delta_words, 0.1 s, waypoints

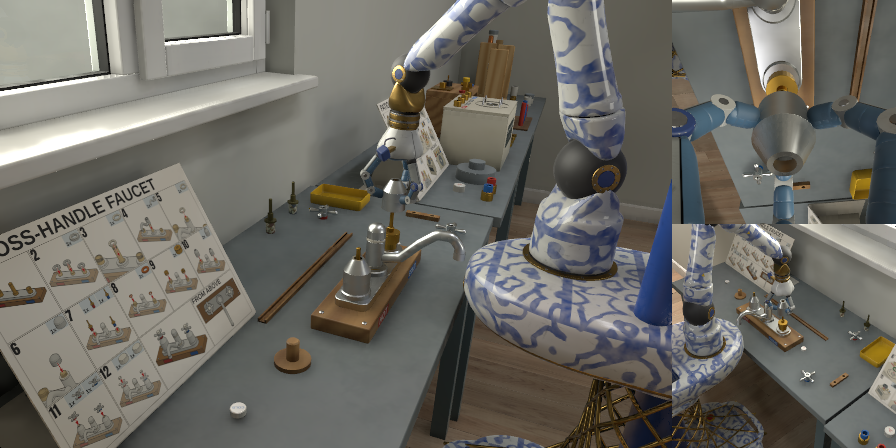R 138 390 1093, -4 100 1, -54 -3 84, 43, tips 0 -30 134, 26 14 132, -26 14 133. Base. Camera 556, 2 38 92, 100 -5 0

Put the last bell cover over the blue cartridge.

R down 8 near 2 tipaway 1 tipleft 1 close 15t500506498i491495496m509495496 B500500500
